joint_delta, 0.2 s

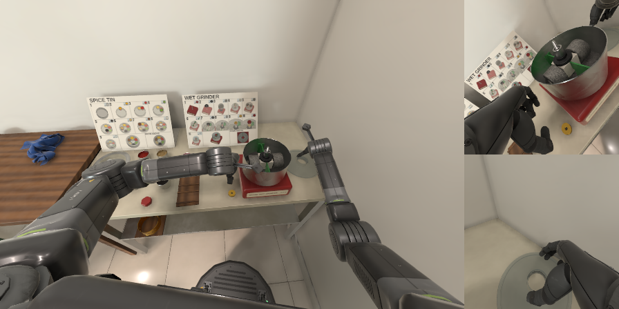R joints 37 13 -13 68 -7 -66 78, 659 -302 87, 39 24 -89, 51 -86 -1, 76, tips 15 1 125, 24 92 126, 6 92 126, -10 40 66, -22 39 60. L joints 59 29 -76 116 29 -90 73, 437 50 152, 0 0 -100, -100 8 0, 28, tips 16 -17 107, 16 -76 108, 6 -43 74, -10 -40 66, -21 -39 60. Torso joints 390. Base. Head 7 47. Camera 72 9 662, 68 8 -73, 12 -99 0

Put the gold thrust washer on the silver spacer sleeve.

R500500500499499501501499t500500500i500500500m500500500r500500500l500500500 L444504467469429541533500t499500500i500500500m500500500r500500500l500500500 B500500500
